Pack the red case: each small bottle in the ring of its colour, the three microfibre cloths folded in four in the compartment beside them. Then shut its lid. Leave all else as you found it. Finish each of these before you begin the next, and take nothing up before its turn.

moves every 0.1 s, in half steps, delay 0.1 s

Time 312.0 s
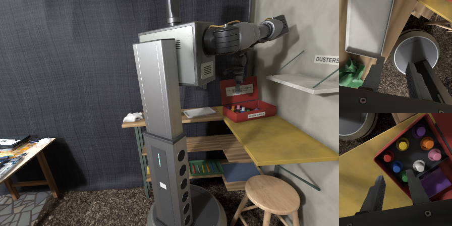C522 R612590546500600500521500598036e647496496 L557580565500600499524499403037e527481601

R482504486500464500500
R484504486500464500500
R486506486500466502500
R485506488500466502500
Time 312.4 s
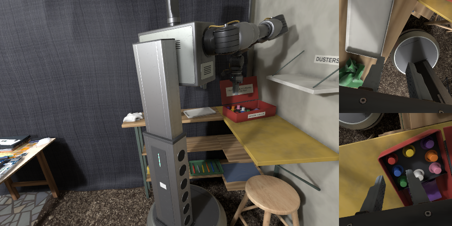C522 R607590544500600500496500600036e646495496 L557580566500600499524499403037e527481601

R484506486500464500500e462482552
R484506486500464500500
R486504486500464500500
R485506488500466500500
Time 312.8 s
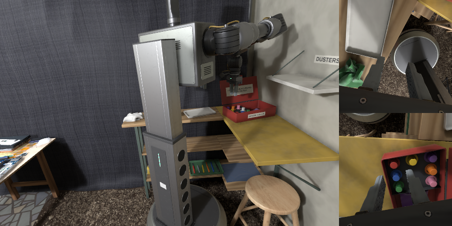C522 R603591541500600500471500596036e645494497 L557580566500600499524499403037e527481601

R486506486500466500500
R486506486500466500500
R489506489500472500500
R493506493500480500500
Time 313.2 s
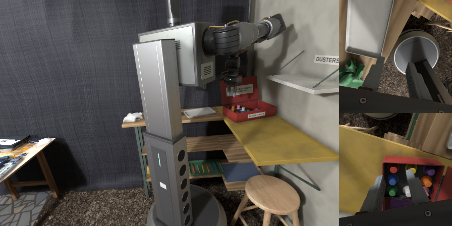C522 R600591539500600500449500586036e645494499 L557580566500600499524499403037e527481601

R497504496500488502500
hold
hold
hold
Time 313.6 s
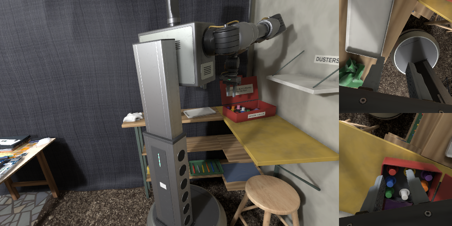C522 R598592538500600500443500582036e645494499 L557580566500600499524499403037e527481601

hold
hold
R506504501
hold
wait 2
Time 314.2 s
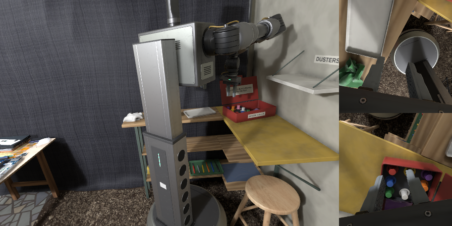C522 R599592538500600500443500582036e645494499 L557580566500600499524499403037e527481601

B500500502
B500500510
B498500521
R502502502 B497500532
L496502503 B497499541
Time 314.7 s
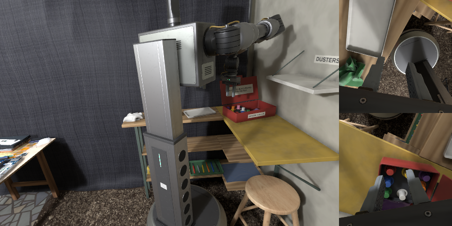C522 R597592540499600500441499581036e643494503 L555580566500600499526499404037e523481601

B496499550
R484498512498500498500 L484500514 B495499560
R476496517 L476502519 B494499568
B493499574
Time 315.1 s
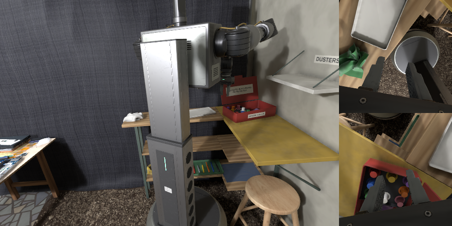C522 R588592550499600501430498571036e632493525 L542580570499600500540500408037e498481604

B492499577
B492499578
B493499580
B493499581
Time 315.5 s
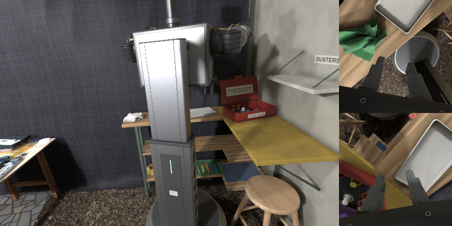C522 R564592565500600500416500554036e615493550 L514581574501600499559499420037e466481597

B494499579
B494499578
B494499574
B494499566
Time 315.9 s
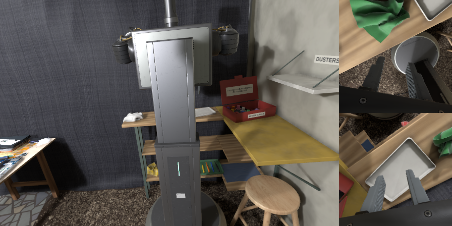C522 R540592574500600500406500533036e593493571 L490581572501600499577499436037e437481582

B496499556
B497499549
B498499541
L500502504 B498499532
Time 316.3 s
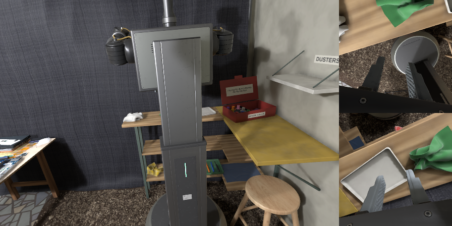C522 R522592576500600500401500516036e574493583 L473580565501600500586499450037e419481566

R500500500 B499499521
hold
L506498499
hold
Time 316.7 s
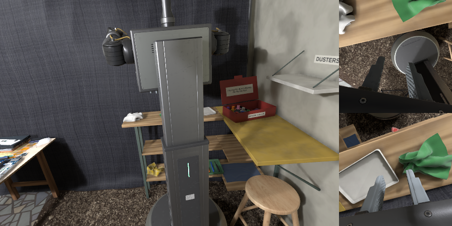C522 R514592576500600500400500510036e567493586 L466581562501600499589499455037e413481560

R502502502
hold
hold
hold
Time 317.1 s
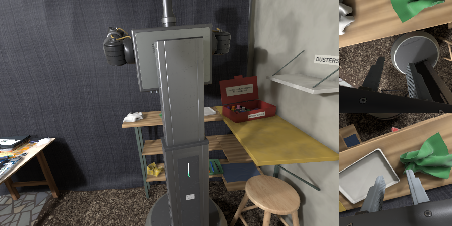C522 R515592577500600500400500510036e567493586 L467581563501600499589499455037e413481560

hold
hold
hold
hold
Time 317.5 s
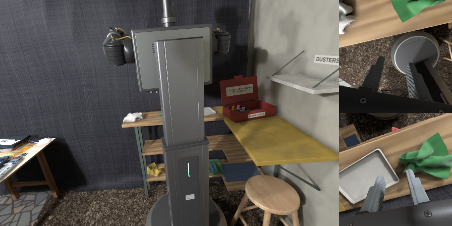C522 R515592577500600500400500510036e567493586 L467581562501600499589499455037e413481560

R494502499500498500500 L494502501500508500500 B500500500
R490506499500496500500 L489504507500516500500
R482512500500494500500 L482506512500524500500
R478516499500492500500 L478508513500530500500
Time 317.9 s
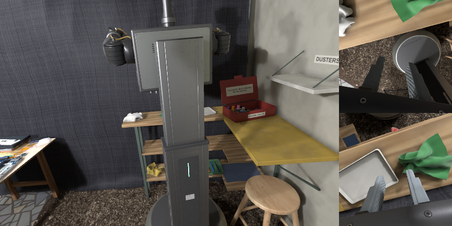C522 R514593577500600500400500508036e566494587 L466581563501600499587499451037e412482560

R474518499500492500500 L476510515500536500500
R474518499500492500500 L476510515500536500500
R474518499500492500500 L476510515500536500500
R476516499500492500500 L476510515500536500500
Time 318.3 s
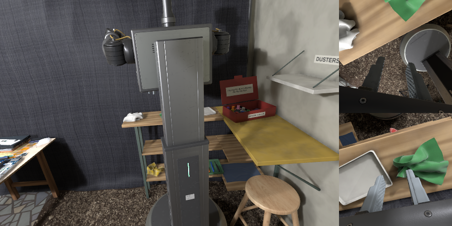C522 R509596577500600500400500503036e560496587 L461583566500600499573499432037e408483559

R476516501500490500500 L476510517502536500500
R476516501500490500500 L476510517502536500500e487496494
R476518499500492500500 L476510515500536500500
R476518499502492500500 L476510515500536500500
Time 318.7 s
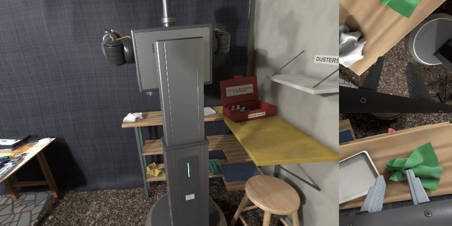C522 R504600577500600500400500496036e555499587 L456585569500600500553500415037e405483558

R476518501502492500500 L478510515500534500500
R476516499500492500500 L476510515500534500500
R476516499500492500500 L476510515500536500500
R474518499500492500500 L476510515502536500500
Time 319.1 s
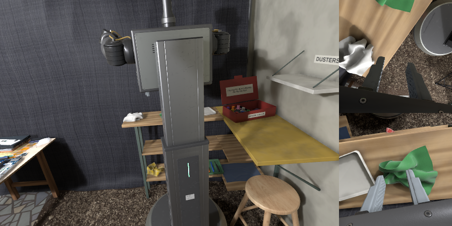C522 R499603577500600500400500491036e550502586 L451587573500600499531499405037e402484558

R474518501500492500500 L480510516502536500500
R476518499500490500500 L480510518500536500500
R478518499500490502500 L482512518500536500500e498500500
R478518499500492502500 L482512516500536500500e500500500
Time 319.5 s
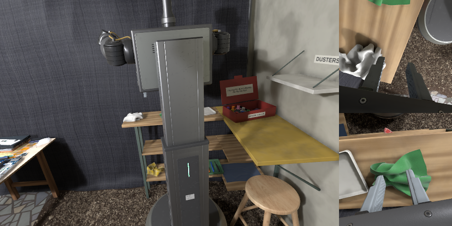C522 R494607577501600500401501485036e544505585 L447589576500600500505500400037e400485557

R478518501500492500500 L484512516500536500500e498500500
R478520499500492500500 L486512516500536500500e498504500
R480520500502492500500 L486512514502536500500
R482522500502492500500 L490512513502536500500e496516502
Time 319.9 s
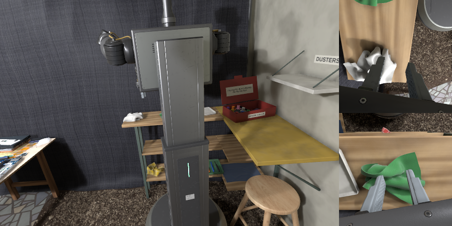C522 R489611577500600499402500479036e539508584 L443592580500600499480499402037e400485557

R484520500500494500500 L492512513500536500500e490522501
R488518501500496500500 L492512513500534500500
R490516499 L492512515500534500500
R490516499500498500500 L492512513500536500500
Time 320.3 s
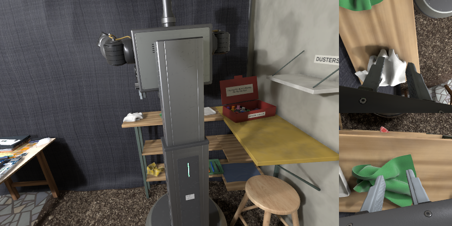C522 R486615577500600500403500475036e536512583 L441595582500600500455500410037e399488557

R492516499500496500500 L496512514500536500500e498512502
R492516501 L496512514500536500500e494520501
R492518499 L496512514500536500500e496516502
R490520499500498500500 L496512514500536500500
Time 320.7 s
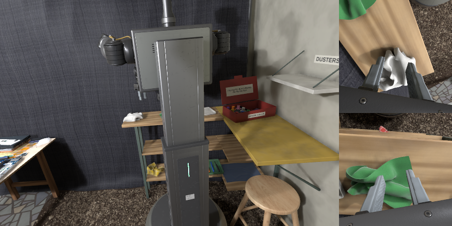C522 R484619577500600500404500473036e533514582 L440597585500600500434500425037e399491558

R492520499500496500500 L496514514500536500500
R494518501 L498514514502534500500
R494518501500498500500 L498512516502536500500e507516505
R494520499500498500500 L498512514500536500500e500518502
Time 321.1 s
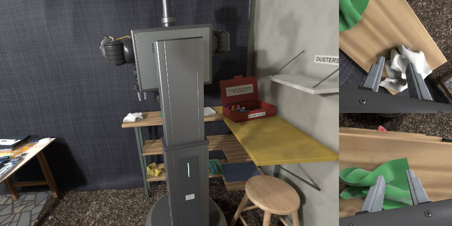C522 R482623577501600500404500471036e531517581 L439600588500600500417500444037e400493558

R494520499 L498514514500536500500e502516502
R494520499500498502500 L498514514500534500500
R492518501500496502500e499522494 L498512516500534500500
R494520499e499528494 L498514514500536500500e507514505
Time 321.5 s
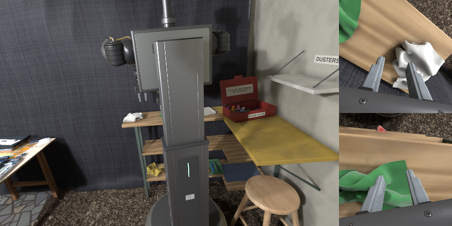C522 R481627577500600500405500470036e530520580 L439603591500600500406500466037e401496559

R494520499500498500500e495524493 L498514514500536500500e502522504
R494520499502498500500 L499514512500534500500
R494514501502498500500 L497510512502528500500
R496512500500498500500 L499508508502522500500
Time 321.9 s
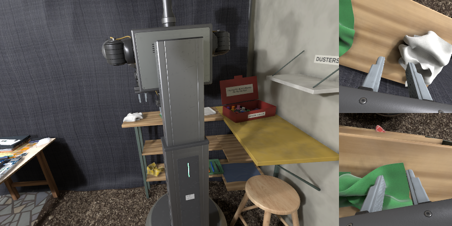C522 R480631577500600500405500468036e529525578 L438605594500600499400500491037e403499560

hold
L502500502500504500500
hold
hold
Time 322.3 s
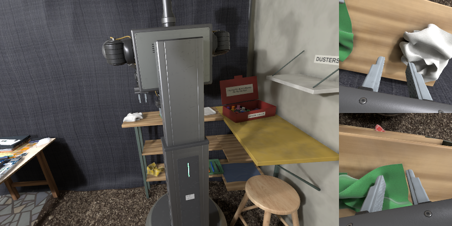C522 R479632577500600500406500467036e528526578 L438607595500600500400500501037e404499560

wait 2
R500500498
R498498496
R497496496
hold
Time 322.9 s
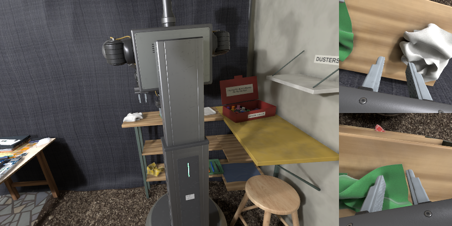C522 R479632577500600500406500467036e528526578 L438607595500600500400500501037e404499560

hold
hold
R502506500
R502512500e502520496
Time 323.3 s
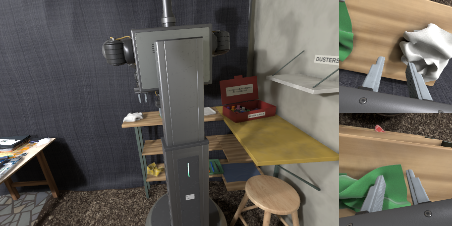C522 R479632576500600500406500467036e528526578 L438607595500600500400500501037e404499560

R500520500500498500500e505528495
R500524500e503530492
R502526502
R502522502
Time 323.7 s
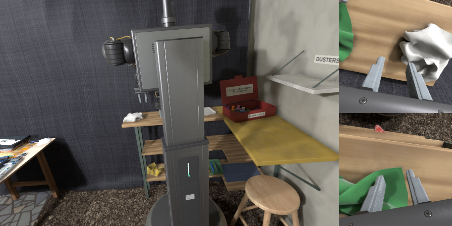C522 R479636576500600500406500466036e528531577 L438607595500600500400500501037e404499560

R500518500500498500500
R500512500
R500508500
R500506500
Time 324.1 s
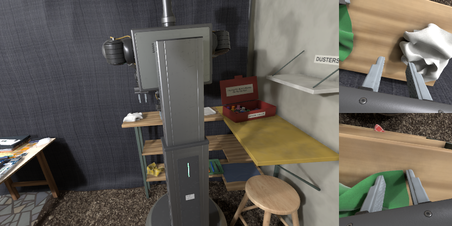C522 R479639577500600500406500465036e528533575 L438607595500600500400500501037e404499560

hold
hold
hold
R500502500500500500492
hold
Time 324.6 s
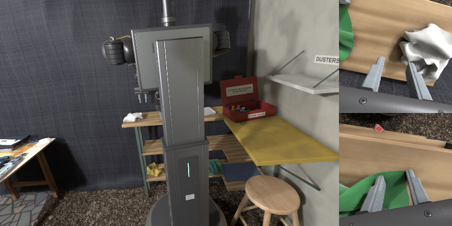C522 R479640577500600500406500465037e528534575 L438607595500600500400500501037e404499560

hold
hold
R500502498500502502492
hold
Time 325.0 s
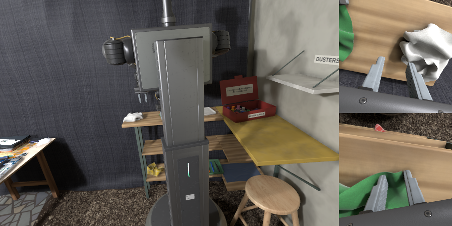C522 R479640577501600500406500465022e527534575 L438607595500600500400500501037e404499560

R500502500500500500500
hold
hold
hold
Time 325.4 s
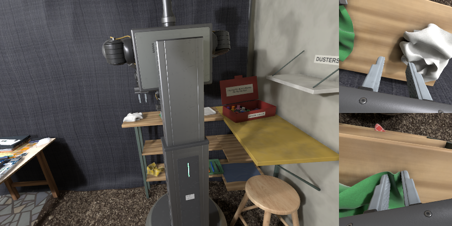C522 R479640577501600500406501465021e528534575 L438607595500600500400500501037e404499560

R500502498500500500493
hold
hold
hold
hold
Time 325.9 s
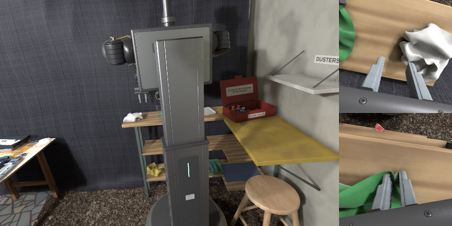C522 R479640577501600500406501465014e527534575 L438607595500600500400500501037e404499560

hold
R500502500500500502494
hold
hold
hold
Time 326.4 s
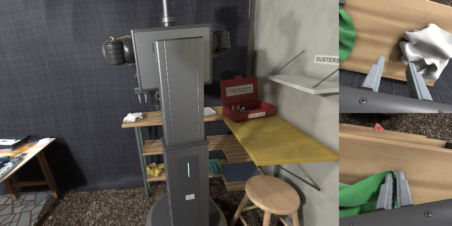C522 R479640577500600500406500465006e528534575 L438607595500600500400500501037e404499560

R500502500498500500495
hold
hold
hold
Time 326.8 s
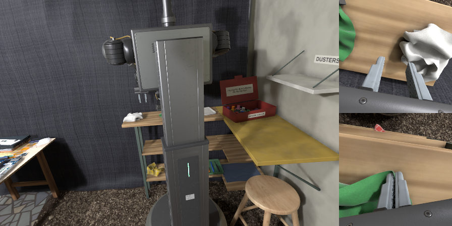C522 R479640577500600500406500465003e528534575 L438607595500600500400500501037e404499560

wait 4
R501500494500504500500 L506502501
R501496490500506500500 L514504500
R502492484500508500500 L524506501
R502488480500510500500 L530508502
R504490468500512500500 L534510502
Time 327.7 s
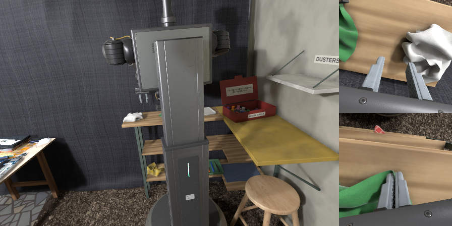C522 R479639575500600500405500468003e528534576 L441607595500600500400500501037e405500561

R503494460500512500500 L534510502
R503498456500510500500 L534508502
R503500456500510500500 L534508502
R503500456500510500500 L534508502
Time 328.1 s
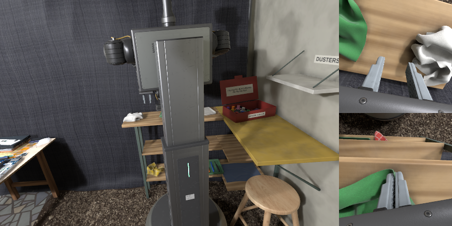C522 R480638568500600500403500476003e530535576 L448609596500600500400500501037e411502563

R501498456500510500500 L534510502
R501498456500510500500 L534510502
R502500454500510500500 L534508502
R504500454500510500500 L534508502
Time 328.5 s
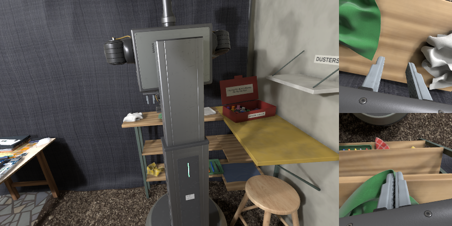C522 R480637559500600500401500483003e530537575 L455611596500600500400500501037e417505564

R501500456498510500500 L534510502
R501500456498510500500 L534510502
R501500456500510500500 L532508504
R502500464500508500500 L528506501
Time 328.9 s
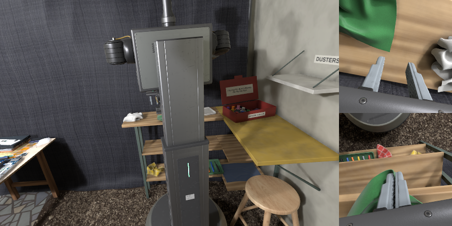C522 R481637550500600499401500490003e529540573 L461613597500600500400500501037e423507565

R501498474 L520504500
R500500486500502498500 L512502499
hold
R500500500
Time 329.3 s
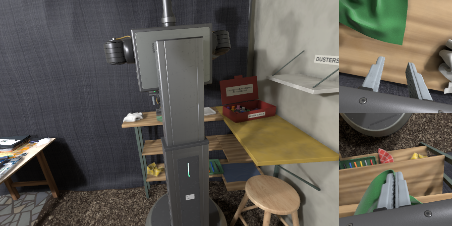C522 R481637544500600500400500494003e528541572 L466614597500600500400500501037e427509566

hold
hold
L500510498500498500500
L498520496
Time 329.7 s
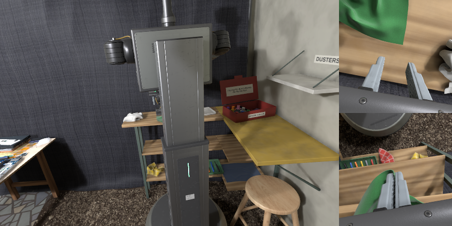C522 R481637544501600500400501494003e527541572 L466614597500600500400500501037e427509566

L497532494500496500500
L497538494500496500500
L499544490500494500500
L499544490500494500500
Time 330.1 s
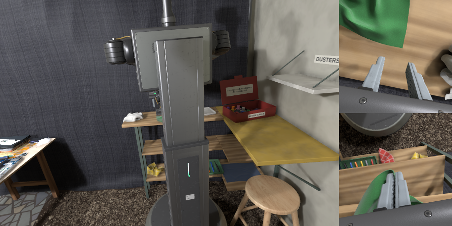C522 R481637544501600500400501494003e527541572 L465620596500600500400500498037e427513565

L497544490500494500500
L497542492500496500500
L499536492500496500500
L501524494
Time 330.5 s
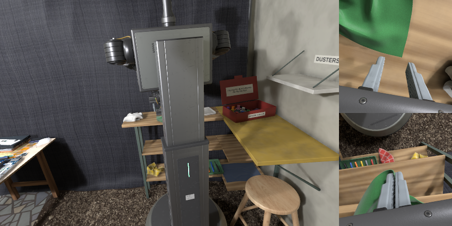C522 R481637544501600500400501494003e527541572 L465629594500600500400500495037e428520564

L500512498502498500500
L500504500
hold
hold
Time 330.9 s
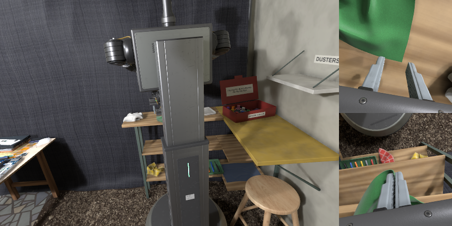C522 R481637544501600500400501494003e527541572 L465632594500600500400500493037e428523564

L500504498
L500510498
L500518498
L500522498500498500500
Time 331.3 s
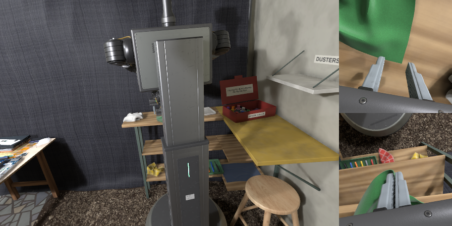C522 R481637544501600500400501494003e527541572 L465634593500600500400500493037e428524564

L500524496
L500522496e499526494
L500518498
L500512500
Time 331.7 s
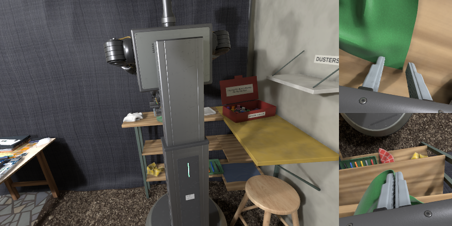C522 R481637544501600500400501494003e527541572 L465639593500600500400500492037e429528563

L500506500
L500504498
L500502500
hold
hold
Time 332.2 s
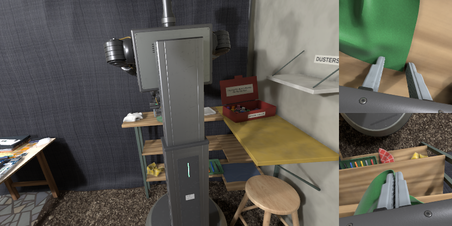C522 R481637544501600500400501494003e527541572 L465640593500600500400500492037e429530562

L500502500500500500492
hold
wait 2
L500502500500500500497
L498502500500500500490
